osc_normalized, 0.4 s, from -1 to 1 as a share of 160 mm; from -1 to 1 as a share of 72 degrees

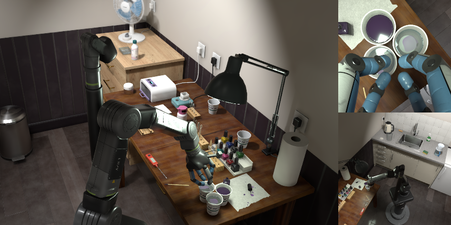R 267 439 139, 40 8 -91, -57 -76 -31, 21, tips 0 -19 147, 19 0 147, 0 18 147, -19 0 147. Camera 457 -700 1171, -26 81 -53, 94 33 4

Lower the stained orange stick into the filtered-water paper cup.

[-0.337, 0.138, -0.190, -0.057, 0.170, 0.083, 0.72, 0.000, 0.000, 0.000, 0.000, 0.000, 0.000, 0.000, 0.000, 0.000, 0.000, 0.000, 0.000]
